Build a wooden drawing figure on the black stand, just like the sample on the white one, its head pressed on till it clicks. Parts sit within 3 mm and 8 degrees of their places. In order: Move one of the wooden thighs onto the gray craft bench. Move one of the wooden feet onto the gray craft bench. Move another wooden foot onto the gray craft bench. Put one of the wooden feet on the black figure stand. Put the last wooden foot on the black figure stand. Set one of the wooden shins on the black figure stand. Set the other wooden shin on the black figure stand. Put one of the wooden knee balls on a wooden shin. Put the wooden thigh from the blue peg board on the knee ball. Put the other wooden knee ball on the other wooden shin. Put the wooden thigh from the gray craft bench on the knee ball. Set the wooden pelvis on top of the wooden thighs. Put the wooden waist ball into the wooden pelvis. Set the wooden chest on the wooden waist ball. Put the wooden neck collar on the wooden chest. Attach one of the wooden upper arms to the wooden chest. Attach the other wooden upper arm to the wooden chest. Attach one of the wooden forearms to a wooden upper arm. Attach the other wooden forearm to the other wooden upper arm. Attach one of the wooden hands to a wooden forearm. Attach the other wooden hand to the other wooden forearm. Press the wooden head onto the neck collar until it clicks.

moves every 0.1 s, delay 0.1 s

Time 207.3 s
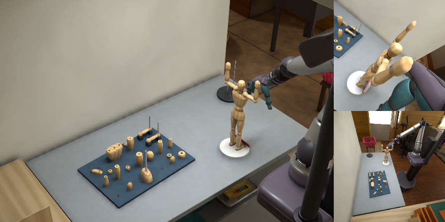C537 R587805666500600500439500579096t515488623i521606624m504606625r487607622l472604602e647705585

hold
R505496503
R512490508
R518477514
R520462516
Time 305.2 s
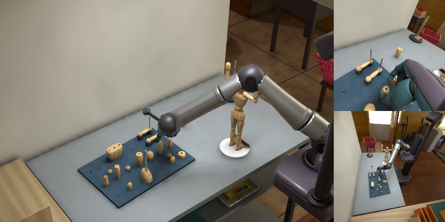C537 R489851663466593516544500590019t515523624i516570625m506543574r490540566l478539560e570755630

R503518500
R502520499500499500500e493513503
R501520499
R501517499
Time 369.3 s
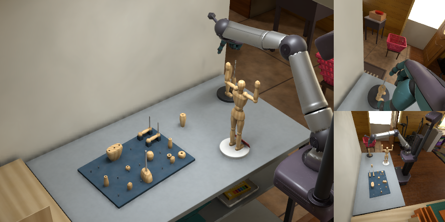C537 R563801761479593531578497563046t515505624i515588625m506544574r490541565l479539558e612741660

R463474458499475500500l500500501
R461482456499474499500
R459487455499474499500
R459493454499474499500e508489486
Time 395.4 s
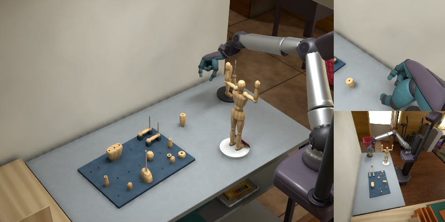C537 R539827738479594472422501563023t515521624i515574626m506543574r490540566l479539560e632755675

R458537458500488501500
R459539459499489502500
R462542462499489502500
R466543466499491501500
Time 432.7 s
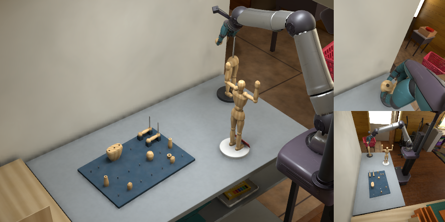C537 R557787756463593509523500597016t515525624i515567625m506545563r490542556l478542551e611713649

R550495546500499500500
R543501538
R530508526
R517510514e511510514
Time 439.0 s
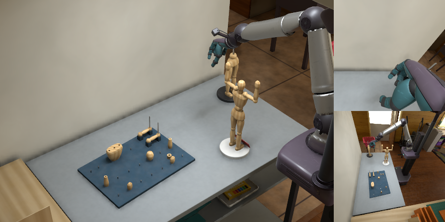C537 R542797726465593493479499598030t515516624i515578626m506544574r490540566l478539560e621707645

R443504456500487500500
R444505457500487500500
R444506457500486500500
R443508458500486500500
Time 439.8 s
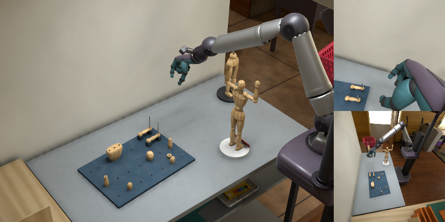C537 R503802697469594483451500587030t515516624i515578626m506544574r490540566l478539560e604712644

R444515460500487500500
R444517460500488500500
R445519460500489500500
R445522461500492500500
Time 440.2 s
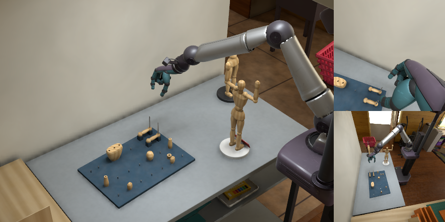C537 R484808684473594479439500579030t515516624i515578626m506544574r490540566l478539560e593720645

R446524462500495500500
R447528462
R448530463
R450535465
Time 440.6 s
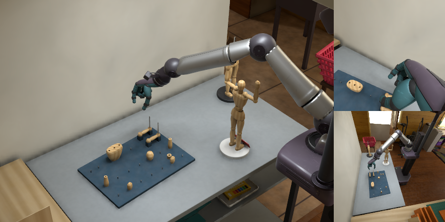C537 R465816672475594477434501575030t515516624i515578626m506544574r490540566l478539560e579731642

R452539467
R457545469
R462550472
R469556478
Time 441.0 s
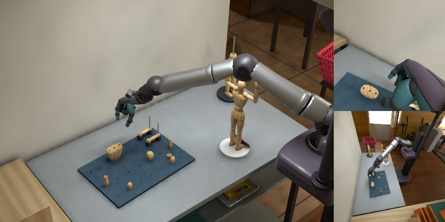C537 R449830661475594477434501575030t515516624i515578626m506544574r490540566l478539560e565747635

R477558484
R487552491
R494540495
R499524498
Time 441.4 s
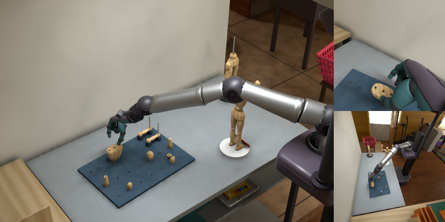C537 R441849656475594477434501575030t515516624i515578626m506544574r490540566l478539560e556768630

hold
hold
R502499500
hold
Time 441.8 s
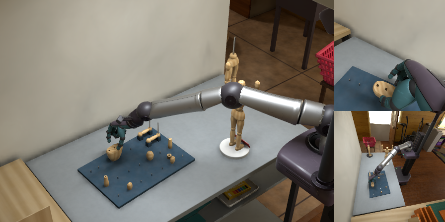C537 R441853656474594477434500575030t515516624i515578626m506544574r490540566l478539560e555773630

hold
hold
hold
R503498500
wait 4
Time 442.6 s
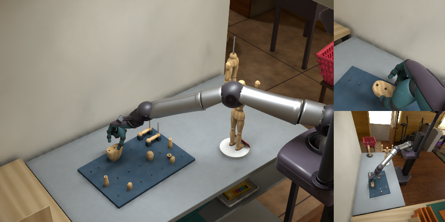C537 R441853656474594477434500575030t515516624i515578626m506544574r490540566l478539560e556772630

R501507501
R501515501
R502522501
R502522500
R502515500
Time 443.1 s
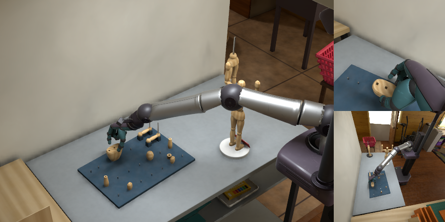C537 R441857656475594477434500575030t515516624i515578626m506544574r490540566l478539560e555776630

hold
R501501500501500501500
hold
hold
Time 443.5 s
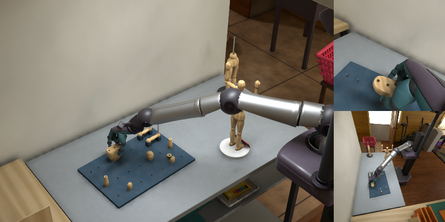C537 R441861656474594477434500575030t515516624i515578626m506544574r490540566l478539560e555780630

hold
Rt500505500i500494500
hold
Ri500494500
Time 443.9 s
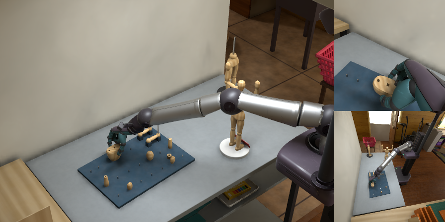C537 R441861656474594478434499575026t515518624i515574626m506544574r490540566l478539560e555780629

Rt500504500i500494500
Ri500494500
Ri500495499
Rt501511498i502489497m500500498r500501498l501501498
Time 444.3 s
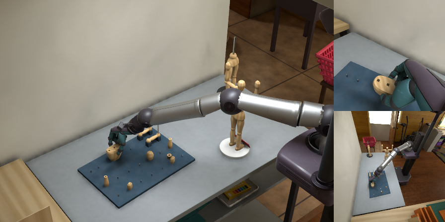C537 R441861656474594478434499575022t515520624i515570626m506544574r490540566l478539560e555780629

Rt502518496i503482495m500500497r500500497
Rt502521495i503481494m500500497r500500497l501500497
Rt501521495i502480494m500500497r500500497l501500497
R502492500m500500497r500500497
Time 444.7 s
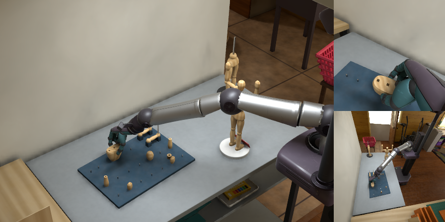C537 R441861656474594478434499575020t515522624i516569625m507544571r490540563l479539557e555780629

R502483500t502521495m500500497r500500497l500500498
R507470504m500500497r500500497l500500498e505472510
R515460511e510456515
R526454521m500500497r500501497l500501498e516444521
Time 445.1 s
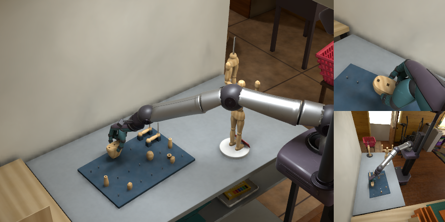C537 R442856657474594478434499575020t515522624i515568625m507544567r490540559l479540554e555776630

R535452529e522439522
R541455535m500500497l500501498
R544458538500501500500
R546460539m500501498r499501499l500501499
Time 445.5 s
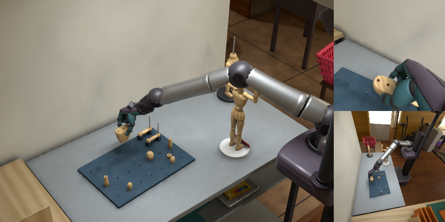C537 R453841666474594478434499575020t515522624i515568625m507544564r491541557l479541552e562756637

R547461539
R547463540
R548464541r500502499
R548465541499501500500
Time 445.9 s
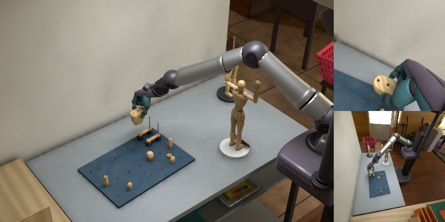C537 R468829680473594479435499576020t515522624i515568625m507545563r490542556l478542551e574740645

R548466541
R548467542
R549467542
R549467542500500499500
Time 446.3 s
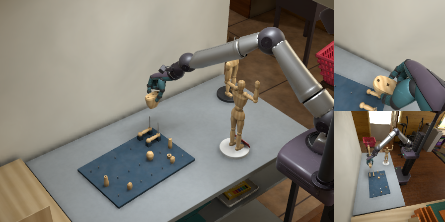C537 R483818693473594478436499577020t515522624i515568625m507545563r490543556l478542551e589731653

R549468542e546488522
R549469542500501500500e546492521
R549470543500501500500
R550470543
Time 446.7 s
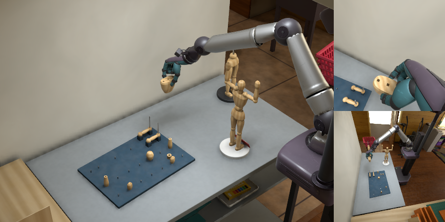C537 R499807707473594479436499577020t515522624i515568625m507545563r490543556l478542551e604726660

R550470543
R550471543500501500500
R550471543
R550472543
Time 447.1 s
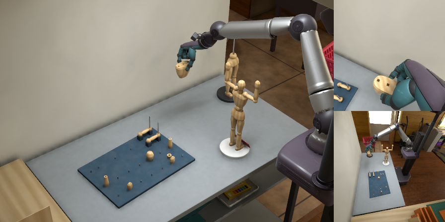C537 R516798722473594479437499578020t515522624i515568625m507545563r490543556l478542551e618724665

R550472544
R550473544
R550474544500501500500
R550475543e524511512
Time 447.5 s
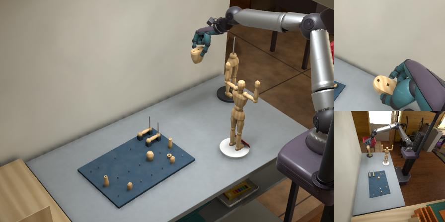C537 R532789736473594479437499578020t515522624i515568625m507545563r490543556l478542551e629725668

R550476543
R551477544500501500500
R552478544
R551479545
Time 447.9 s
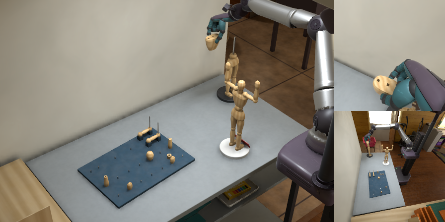C537 R549781751473594480438499579020t515522624i515568625m507545563r490543556l478542551e637728672

R552481545
R551486544500501500500
R549492542
R540501534
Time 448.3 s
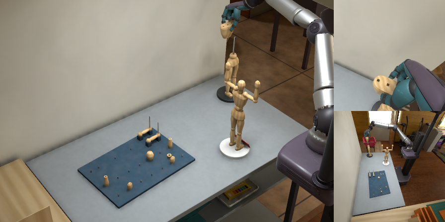C537 R566776766472594480439499579020t515522624i515568625m507545563r490543556l478542551e639736677

R528510523
R515513511
R506509503
R502503500
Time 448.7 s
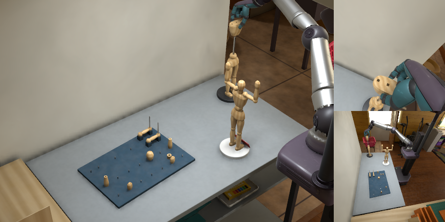C537 R575779774472594479439499579020t515522624i515568625m507545563r490543556l478542551e637745681

hold
Rt501521495
hold
hold
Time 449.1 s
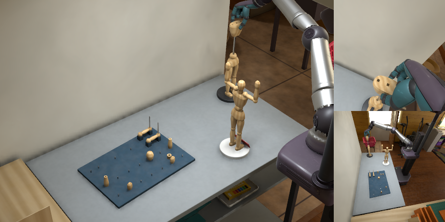C537 R575779774472594480439499579020t515522624i515568625m507545563r490543556l478542551e637745682

hold
R499499498
R499500497
hold
R500499497
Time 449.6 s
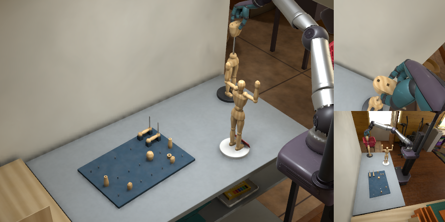C537 R575779774472594480439499579020t515522624i515568625m507545563r490543556l478542551e637745682

hold
hold
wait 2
R500500499499500500500
R499502499
